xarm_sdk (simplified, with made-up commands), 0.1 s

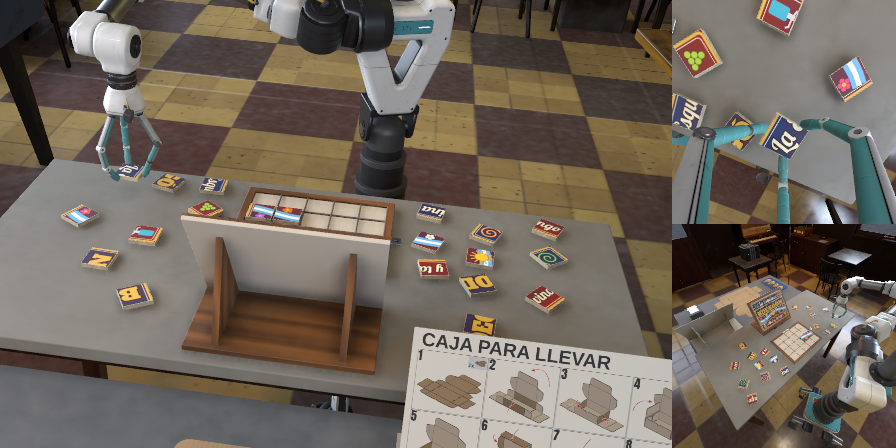R 166 -662 54, 0 0 -100, -45 -89 0, 56, tips 0 -33 198, 32 16 199, -31 16 199. Base. Camera 1759 -686 936, -80 26 -54, 27 96 6
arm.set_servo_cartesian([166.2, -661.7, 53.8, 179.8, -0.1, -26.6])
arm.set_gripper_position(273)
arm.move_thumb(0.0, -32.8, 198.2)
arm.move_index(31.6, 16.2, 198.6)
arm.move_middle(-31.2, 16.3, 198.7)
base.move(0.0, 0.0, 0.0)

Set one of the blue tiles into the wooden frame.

arm.set_servo_cartesian([212.3, -608.9, 63.0, 179.8, -0.1, -38.2])
arm.set_gripper_position(203)
arm.move_thumb(0.0, -25.2, 196.8)
arm.move_index(13.6, 9.3, 194.6)
arm.move_middle(-13.5, 8.7, 194.7)
base.move(-0.1, 0.1, 0.0)
